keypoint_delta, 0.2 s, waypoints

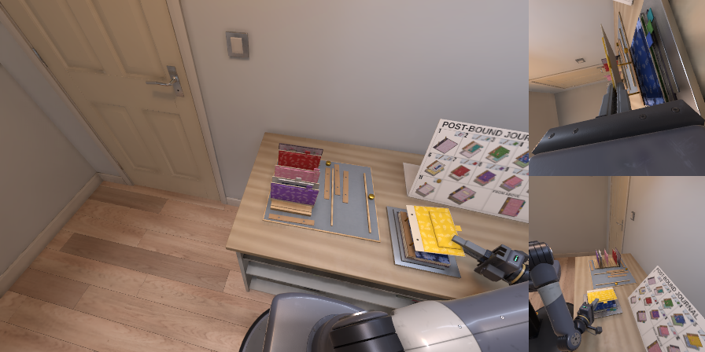R 570 635 275, -67 14 73, 17 98 -3, 5. Base. Camera 732, 0 77 64, 100 0 0

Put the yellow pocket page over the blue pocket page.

R500506500501505500499495500 B500500500
